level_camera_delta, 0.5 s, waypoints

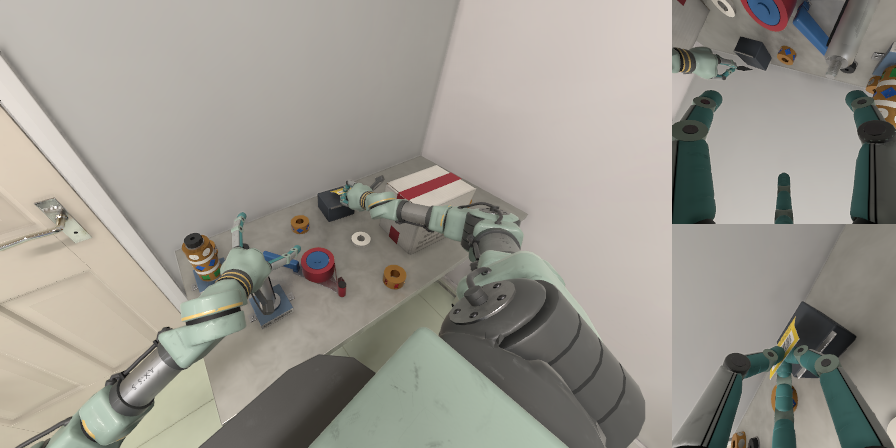R 38 555 753, -40 41 82, 18 91 -37, 0, tips 0 -7 146, 5 3 146, -5 3 146. L -173 447 392, 1 41 91, -55 76 -33, 142, tips 0 82 147, 71 -41 146, -71 -41 146. Base. Head -41 43. Camera 1482, 0 69 73, 100 0 0

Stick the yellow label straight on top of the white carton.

R577407482500498500527t500522486i475485478m527484476 L500500500t500500500i500501500m500500500 B500500500
